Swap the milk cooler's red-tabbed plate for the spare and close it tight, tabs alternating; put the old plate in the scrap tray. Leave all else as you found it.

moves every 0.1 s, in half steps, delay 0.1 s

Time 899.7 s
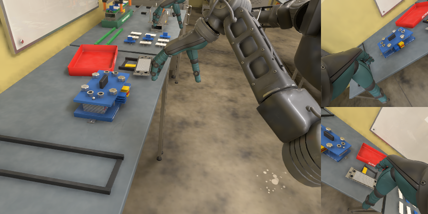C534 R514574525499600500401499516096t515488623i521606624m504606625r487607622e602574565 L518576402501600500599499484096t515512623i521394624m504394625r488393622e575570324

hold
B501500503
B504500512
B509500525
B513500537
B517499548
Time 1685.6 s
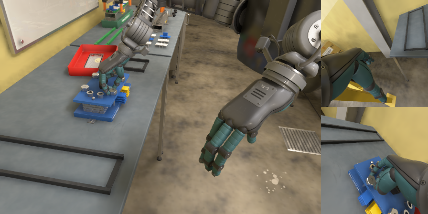C534 R463610441499600500406499466001t506541620i526563626m505551622r490543556e503545538 L538576332500600500585499552096t515512623i521394624m504394625r488393622e632571310

Rt500499500i503505500m499500499r500499500
Rt501497499i503507500m499503499
Rt502495500i504507500m499504500
Rt506485502i501512499m499514501r500499503
Rt511478504i498511500m500522503r500499505
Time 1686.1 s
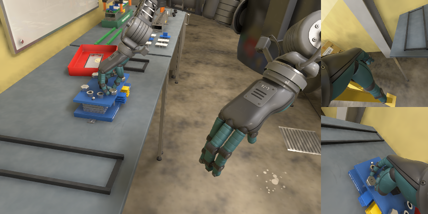C534 R464610440500600500406500466008t503538619i528568626m504555622r490543556e503545538 L539576332501600500585499553096t515512623i521394624m504394625r488393622e633571310

Rt513477504i496505500m500524503r500499505
Rt509486502m504514501r500499506
Rt503498501i497501500m503502501r500499505
Rt499504500m502497500r500499504
R498496500i498502500
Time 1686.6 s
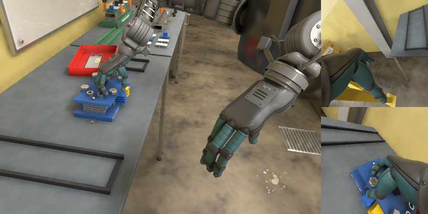C534 R465610439500600499406500465048t516514624i525574625m506579625r490541564e503545537 L539576331501600500585499553096t515512623i521394624m504394625r488393622e633571310

R500488500m500498500
R498482502502500500500
R498480504i501500500
R498484502500484500500t500502500i501499500
R500492500498458500500t501510499i500495499m500496499r500500499
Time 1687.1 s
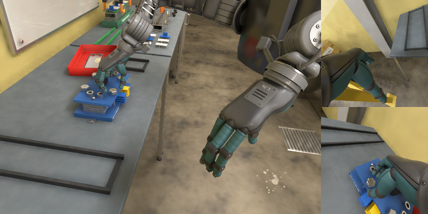C534 R465607440500600500406500465043t515518624i523576625m506575625r490540566e503544538 L539576331501600500585499553096t515512623i521394624m504394625r488393622e633571310

R500498500498442500500t500504500i500498500m500498500r500500501
R500500500498438500500t501512498i500494499m500494498r500500498
R500506500498452500500t500501500i500499500m500499500r500500501
R500516500t500496501i500500501m500501501
R502522500
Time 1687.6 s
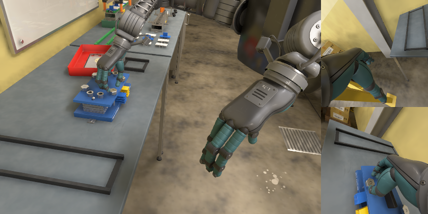C534 R465607440500600500430500428027t516528623i523570624m506571624r490540565e507546544 L539576331501600500585499552096t515512623i521394624m504394625r488393622e633571310

R500520500e498496496
R500512500
hold
hold
R500504502502500498500t500502500i500497500m500501501
